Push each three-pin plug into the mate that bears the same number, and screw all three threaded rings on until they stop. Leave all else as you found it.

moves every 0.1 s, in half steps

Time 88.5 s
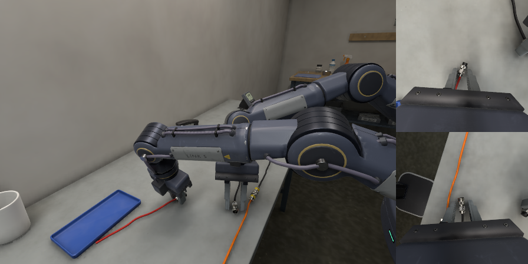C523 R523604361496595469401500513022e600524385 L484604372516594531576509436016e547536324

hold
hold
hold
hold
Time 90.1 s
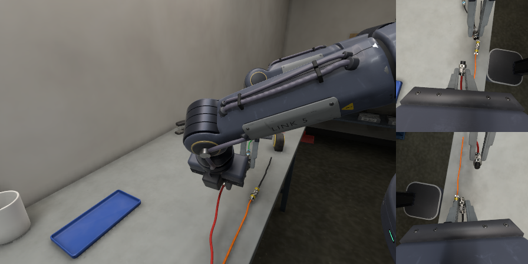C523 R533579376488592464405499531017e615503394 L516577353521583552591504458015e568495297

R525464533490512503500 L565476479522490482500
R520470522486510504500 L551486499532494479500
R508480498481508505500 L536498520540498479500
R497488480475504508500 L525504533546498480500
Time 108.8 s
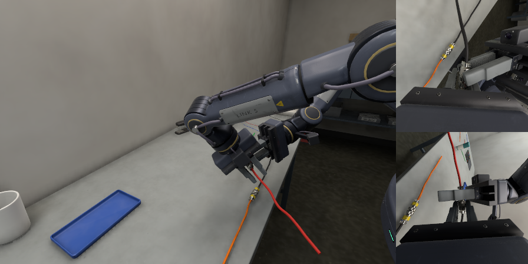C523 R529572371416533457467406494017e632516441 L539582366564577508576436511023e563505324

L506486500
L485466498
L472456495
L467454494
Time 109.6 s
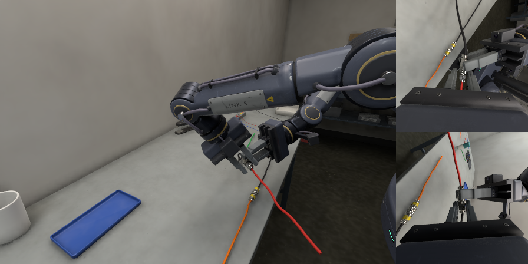C523 R529572371416533457466406494017e632516441 L533575365564576508576436511023e561508324

L532540504
L538544504
L532532504
L523508502
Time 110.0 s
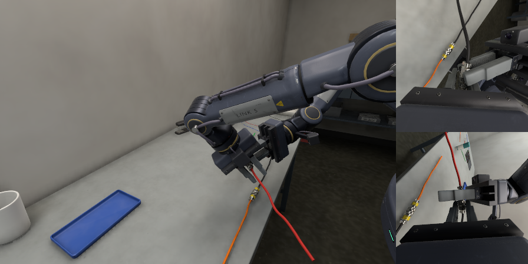C523 R529572371416533457467406494017e632516441 L539582366564577508576436511023e563505324

L508486500
L487468497
L472458495
L466458494
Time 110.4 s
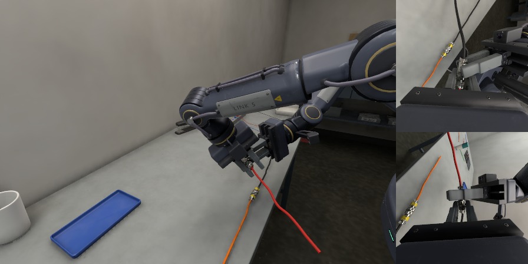C523 R529571371416532456467406495017e632517441 L536575366564577508576436511023e563505323

L472468495
L487488497
hold
hold
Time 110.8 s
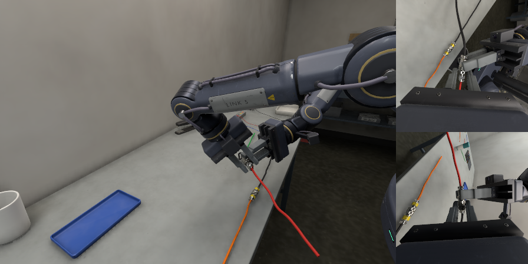C523 R529572371416533456467406494017e632516441 L533573365564577508576436511023e562507324

L504500499500500500478
hold
hold
hold
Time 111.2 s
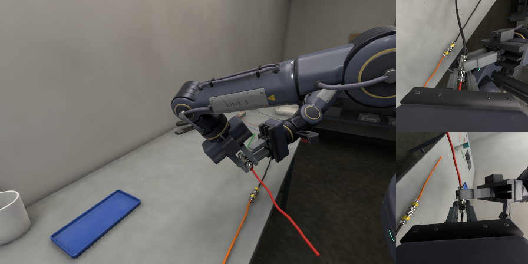C523 R529572371416533457467406494017e632516441 L533573365564577508576436511018e562507324

hold
hold
L502498499501500502500
R502498499499500498500 L500498500499500511500
R502498499500500494500 L499500498497500519500
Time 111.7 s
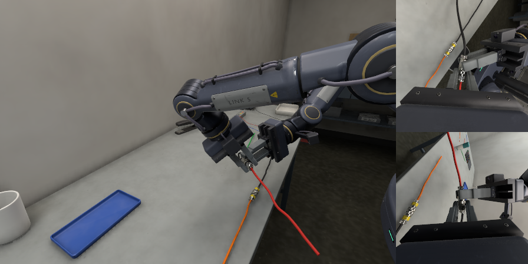C523 R529572371416533456466406494017e632516441 L532573365560580508579439511018e563506324

R504498499502500491500 L501500498498500523500
R504498499502500491500 L501500498497500521500
L500498500498500515500
hold
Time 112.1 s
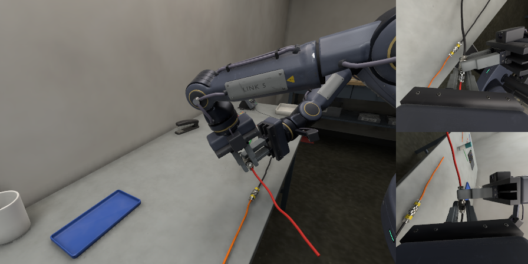C523 R529572371418537457462408493017e632513438 L532573365550587506586450512018e568500323

hold
hold
hold
R502500499500500494504
R502500499502500485500
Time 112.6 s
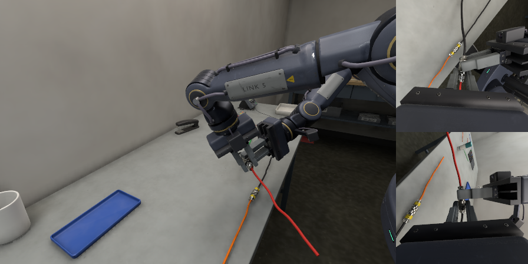C523 R529572371419539456460409494017e632512437 L532573365550587506586450512018e568500323

R504500499504500483500
R504500499504500483500
R502500499502500483500
R502498499502500485500
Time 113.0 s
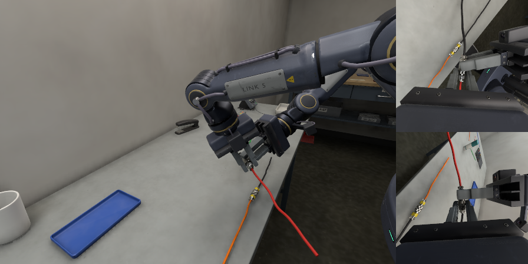C523 R529572371425550457448415492017e633504429 L532573365550586507586450512018e568500323

R502498499502500491500
R504498499501500496500
hold
hold
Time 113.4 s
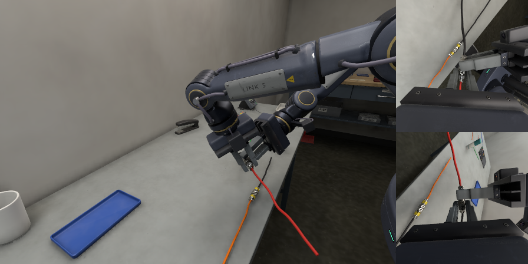C523 R529572371427553458445417491017e633501426 L532573365550586507586450512018e568500323

R502498499500500500490 L502500499500500500512
hold
hold
hold
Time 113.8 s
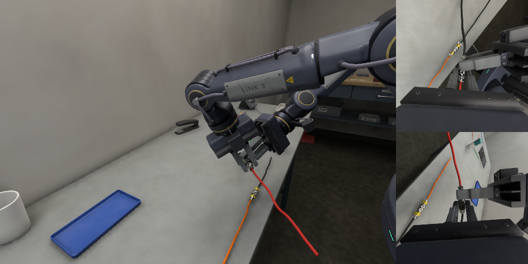C523 R529572371427553458445417491017e633501426 L532573365550586507586450512026e568500323

hold
hold
L501496498
L497488490
L493478479
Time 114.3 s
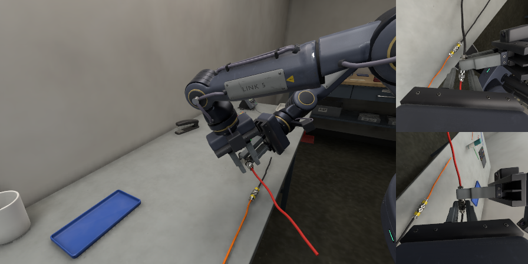C523 R529572371427553458445417491017e633501426 L532572364550586506586450512030e568500322

R499502498498504492500 L488468462501500502500
R495510495495506483500 L485462442499500504500
R488518493491512467500 L482466424499500511500
R481528492487520452500 L480476416498500517500
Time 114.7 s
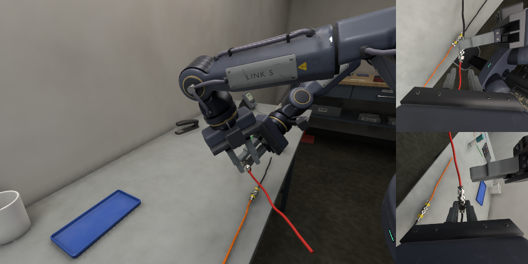C523 R528574370431559458437423495017e630498419 L529566355548588506587452512030e570496316

R479530489487526443500 L472484410496500524500
R479532489489528441500 L468490409493500531500
R479532489493532440500 L466494410493500535500
R479532491495534441500 L467494413495500536500
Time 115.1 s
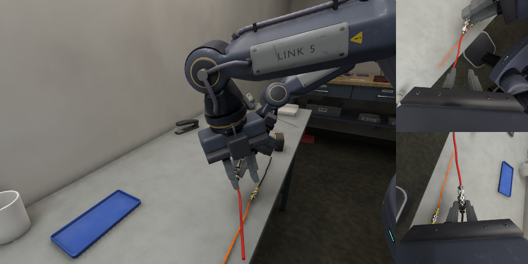C523 R522582368457583464410461519017e618500399 L521564333527596503595473514030e578488305

R479536491498534445500 L467494413494500534500
R481542490500532451500 L470494423493500531500
R486554493501526463500 L477494442496500526500
R493562496500516477500 L486496462498502517500
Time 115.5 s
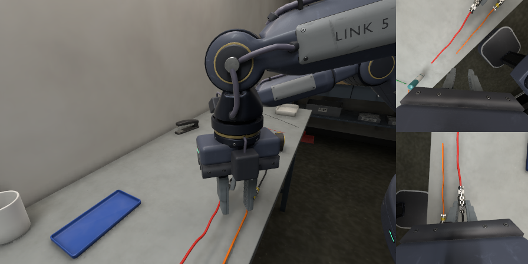C523 R518592366482594471409496541017e604516387 L514563317504600501599496514030e585483296

R498560501499508490500 L495496483
R501554502 L501498496499500502500
R502534501
R502518499500500500513
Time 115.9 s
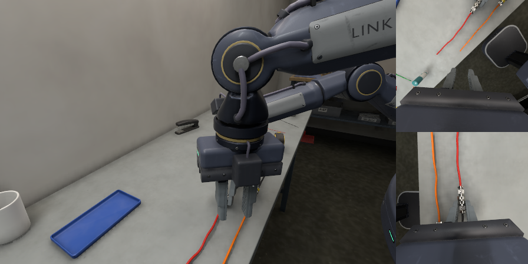C523 R517604366486595471410500544017e600524386 L513563315500600500599500513030e586483295

R502504499
hold
hold
hold
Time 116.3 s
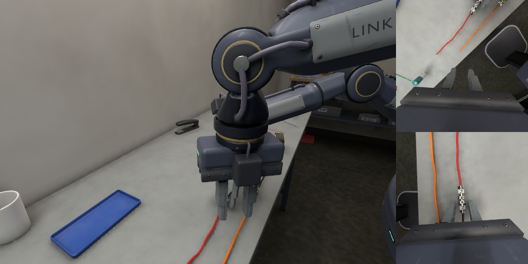C523 R517604365486595471410500544030e600524386 L513563314500600500599500513030e586483295

hold
hold
hold
hold
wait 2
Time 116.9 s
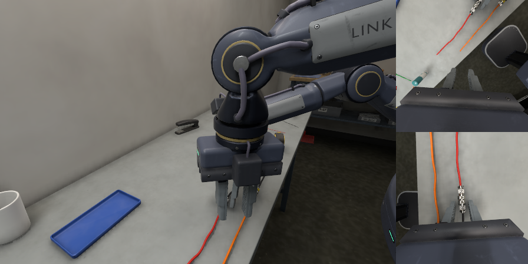C523 R517604366486595471410500544030e600524386 L513563315500600500599500513030e586483295

hold
R504482501
R506464498e506486492
R511438495e514470490
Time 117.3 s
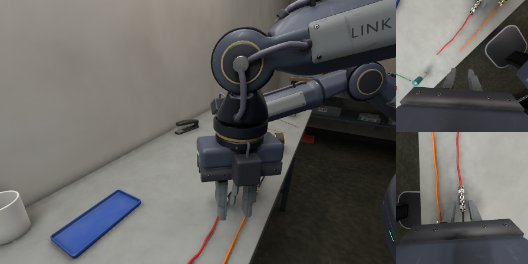C523 R517601366486595471410500544030e601522385 L513563315500600500599500513030e586483295

R516418492e521460493
R524408490
R529414486
R524434488
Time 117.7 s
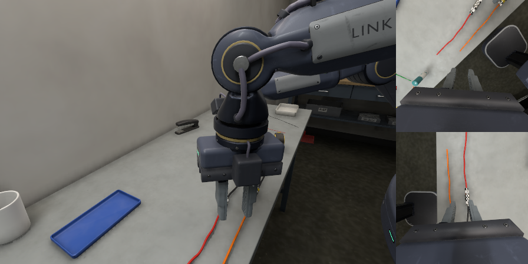C523 R522582363486595471410500544030e607511384 L513563315500600500599500513030e586483295

R516458492
R509480496
hold
hold
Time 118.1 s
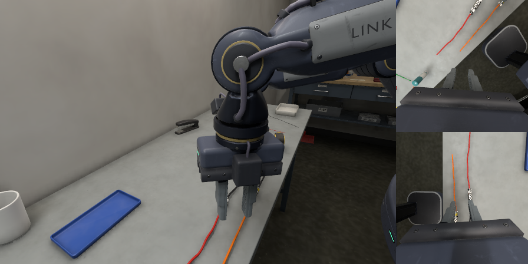C523 R523577362486595471410500544030e609509384 L513563315500600500599500513030e586483295

hold
hold
hold
hold
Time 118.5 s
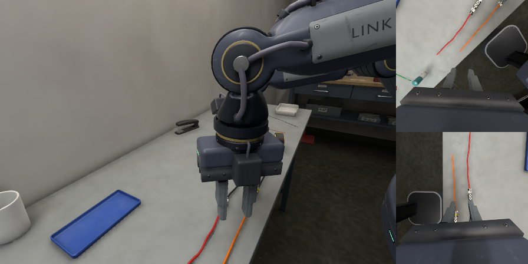C523 R523577362486595471410500544030e609509384 L513563315500600500599500513030e586483295

hold
hold
hold
hold
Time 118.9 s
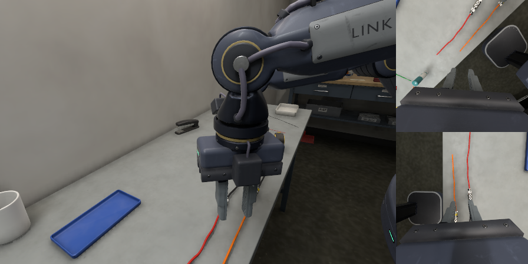C523 R523577362486595471410500544030e609509384 L513563315500600500599500513030e586483295

done
